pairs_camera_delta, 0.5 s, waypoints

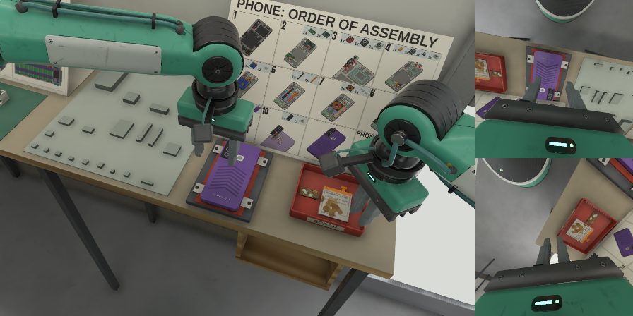R 199 88 570, -4 64 77, -37 -72 58, 13. L -38 -9 635, -4 64 77, -95 -27 17, 52. Camera 594, 5 -64 -77

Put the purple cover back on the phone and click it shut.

R: position x=+0 y=+0 z=+0 | L: position x=-12 y=-3 z=-19 rotation rx=-0.4 ry=+0.1 rz=+0.1
